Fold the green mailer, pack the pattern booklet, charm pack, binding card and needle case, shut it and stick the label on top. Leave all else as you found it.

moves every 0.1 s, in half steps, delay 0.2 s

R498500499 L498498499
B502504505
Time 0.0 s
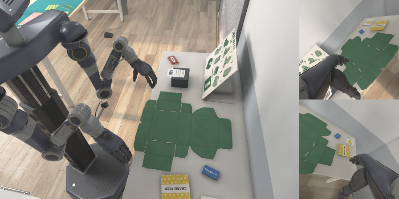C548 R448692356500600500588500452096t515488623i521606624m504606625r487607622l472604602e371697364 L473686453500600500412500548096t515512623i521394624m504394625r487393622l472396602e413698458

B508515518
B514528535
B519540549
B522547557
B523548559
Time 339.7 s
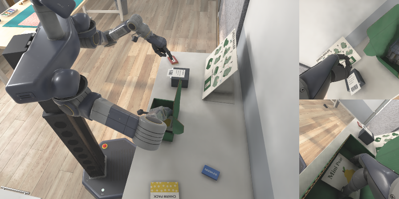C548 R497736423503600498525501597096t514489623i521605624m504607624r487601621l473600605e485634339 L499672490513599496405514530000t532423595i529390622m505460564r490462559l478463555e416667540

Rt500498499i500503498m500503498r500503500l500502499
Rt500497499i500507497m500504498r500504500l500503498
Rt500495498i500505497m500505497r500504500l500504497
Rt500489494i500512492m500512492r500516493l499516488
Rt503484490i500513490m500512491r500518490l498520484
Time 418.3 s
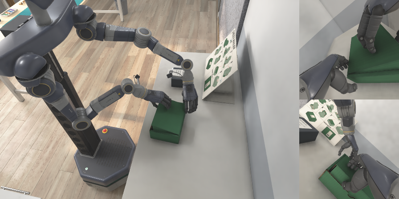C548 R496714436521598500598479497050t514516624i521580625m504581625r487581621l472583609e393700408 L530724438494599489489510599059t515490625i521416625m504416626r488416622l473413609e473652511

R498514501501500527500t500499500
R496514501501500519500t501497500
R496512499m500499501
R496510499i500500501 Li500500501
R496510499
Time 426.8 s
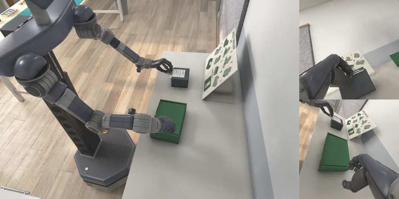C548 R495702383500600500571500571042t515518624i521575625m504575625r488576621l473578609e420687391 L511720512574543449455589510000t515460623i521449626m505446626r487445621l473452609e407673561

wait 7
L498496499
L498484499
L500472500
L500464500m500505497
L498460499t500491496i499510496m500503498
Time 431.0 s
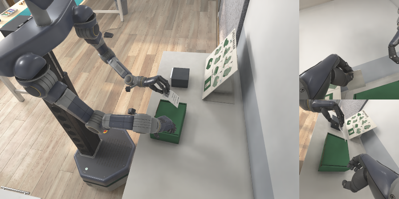C548 R495702383500600500571500571042t515518624i521575625m504575625r488576621l473578609e420687391 L502696439573541445452588502000t515460623i522450625m505447625r488447620l473452609e407697530

L493506448496500499500
L493508448
L493508450
L493504471
R498498501 L494502492
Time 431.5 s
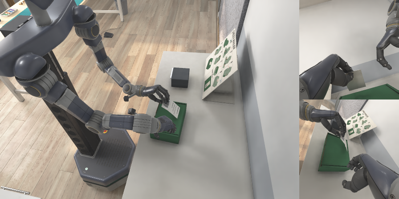C548 R495702383500600500571500571042t515518624i521575625m504575625r488576621l473578609e420687391 L501698426573540445452588500000t515460623i522450625m505447625r488447620l473452609e405701517

hold
hold
hold
hold
hold
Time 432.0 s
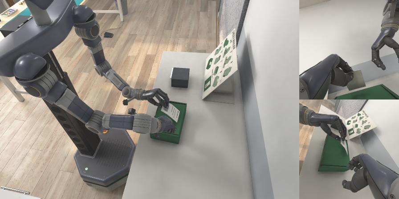C548 R495702383500600500571500571042t515518624i521575625m504575625r488576621l473578609e420687391 L500699422573540445452588500000t515460623i522450625m505447625r488447620l473452609e403702512

L497498503
hold
hold
hold
R513500522498492499500 L499508502t502491497m500505498
R529500545498484499500 L502516501
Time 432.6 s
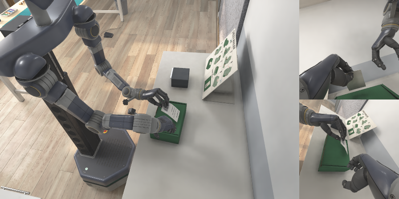C548 R495702383500600500571500571042t515518624i521575625m504575625r488576621l473578609e420687391 L500699422573540445452588500000t515460623i522450625m505447625r488447620l473452609e403702512

R536498553499482502500 L501520502
R534498551499484502500 L497520503
R532498550498484499500 L491518504498500499500
R532500552498484499500 L484516504
R534500552500484500500 L484516504499500498500
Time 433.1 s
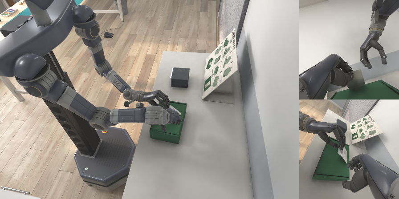C548 R505702396499600499559502581042t515518624i521575625m504575625r488576621l473578609e427682393 L500705422573540444452588500000t516460623i522450625m504448625r488447620l473452609e403702512

R532500552500484500500 L486516507
R527504547499486498500 L484518504501500498500
R521508545499488498500 L488518505501500496500
R514516541500494500500 L487518503
R507524537500498500500 L489518503499500498500
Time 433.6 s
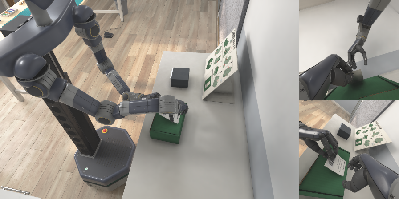C548 R513704410499600498547503588042t515518624i521575625m504575625r488576621l473578609e433675397 L497710423574538444454589499000t516460623i522450625m504448625r488447620l473452609e406701516

R502530532 L491516504499500498500
R498532524 L491516502499500498500
R492532514 L492510500
R490530506
R494526500
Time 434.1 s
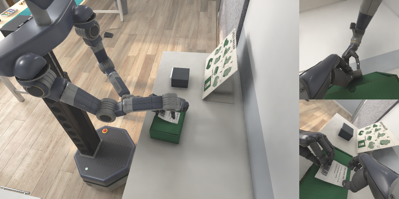C548 R514711417498600497546503589042t515518624i521575625m504575625r488576621l473578609e433676400 L495714424575536444456590498000t516460623i522450625m504448625r488447620l473452609e407701517

R496524501
R498522499
R496520499
R496516499i500501500
Lt502488495i498510495m500504497
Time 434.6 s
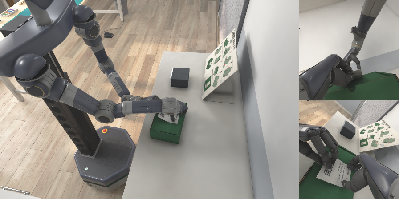C548 R514717418500600498546502589041t515518624i521574625m504574625r488576621l473578609e430679400 L495714424575536444456590498000t516460624i522450625m504448625r488447620l473452609e407701517

Lt502486494i498512495m500505497
Ri500502501m500502501 Lt503484494
Rm500503501 Lt502488496i499510496m500504498
Rt500501500i500503501 L499498502t501496499i500503499m500501500
Rm499503501 L500496500t500501500i500499500m500499500r500499500l500499500
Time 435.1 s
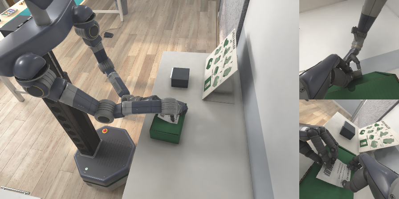C548 R514717418500600499546501589041t515518624i521574625m504574625r488576621l473578609e430679400 L495714424575536444456590498000t515460623i521450625m504448625r488447620l473452609e407701516

Rm499504501 L500496500t500503500i500498500m500498500r500497500l500498500
Ri500504501 L500496500t500504500i500495500m500497499r500496500l500496500
L500496500t500504500m500495500r500495500l499495500
L500496500t500513500i500486500m500487500r500490501l499481501
L495494503t500515501i500488500r500490501
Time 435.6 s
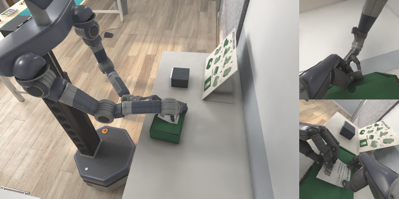C548 R514717418500600499546501589041t515519624i521574625m504575625r488576621l473578609e430679400 L495713424575536444456590498003t515463624i521446625m504445625r488444620l473449609e407701516

L488494507t501515500i500490500r500492501
Ri499504500 L475494510t502509500l501495499
L463492515501502502500
Ri499504500 L462486527507502506500t502499500
R494512498m501502502 L468482543512504509500t500493500
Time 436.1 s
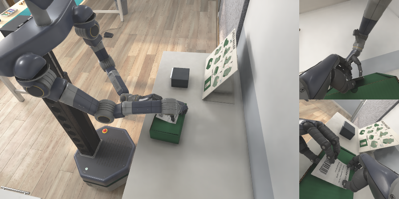C548 R514717418500600499546501589042t515519624i521575625m503576625r488576621l473578609e430679400 L491712426574536444455589499034t515482624i521433626m504433625r488433622l473430609e410699523

R492498500 L469476560517508513500t500492500
R485484502 L472470575524512517500e524432612
R466482510i500498500 L479466579528512520500e536412613
R453488514i500497500m500498499 L488466577528512518500e526408598
R460502510 L501468575528514518500e511408584
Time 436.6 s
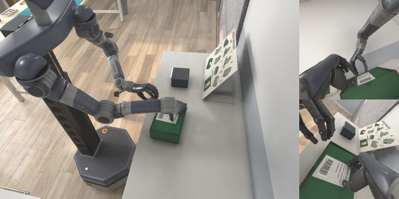C548 R512716418499600498546502589045t515519624i520579625m504578627r488576621l473578609e430679400 L483707442565554446446582516027t515474624i521433626m504433625r488433622l473430609e414688544

R478514505m500498499 L515470574528514518500e516400573
R491522502 L522472572529514516500
R496524499 L525474571529514516500
R497516497 L525472571528514518500
R495512497i501500500 L524474566527512515500
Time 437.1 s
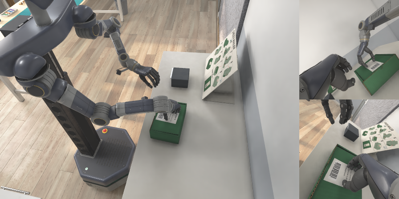C548 R505718421500600498546502589041t515519624i521575625m504574625r488576621l473578609e423685401 L486699465546579459437561547026t515474624i521433626m504433625r488433622l473430609e423651570

R493500496m499501501 L516484540516506509500
R488486499
R476482504 L498498499500500500500
R464484509
R471500507
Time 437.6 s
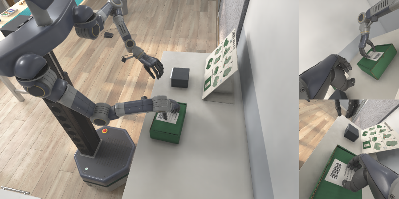C548 R504716421499600498546502589042t515519624i521575625m504575626r488576621l473578609e423686401 L490696475537587467436550558026t515474624i521433626m504433625r488433622l473430609e428630573

R487516503
R496524499
R498522499
R497516497m500501500
R495512497i499501501
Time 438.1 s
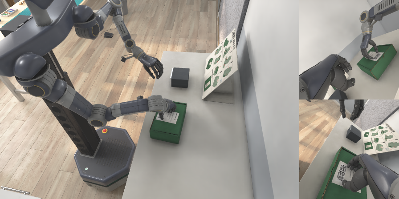C548 R499718423499600498546502589041t515519624i522575625m504574625r488576621l473578609e418689402 L489695475537587466436550558026t515474624i521433626m504433625r488433622l473430609e428630573

R495500497 L501500498
R490486497m501502501
R481482503i500501500
R471484507
R478500505i500500499m500499500
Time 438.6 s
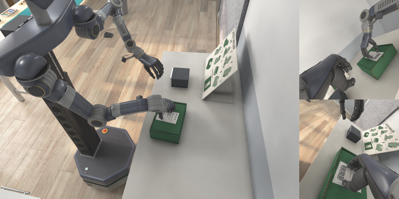C548 R498716422499600498546502589042t515519624i521575626m504576625r488576621l473578609e418689402 L490696475537587466436550558026t515474624i521433626m504433625r488433622l473430609e428630573

R489516501
R496524499
R498522499
R497516497
Ri500501501m499502501
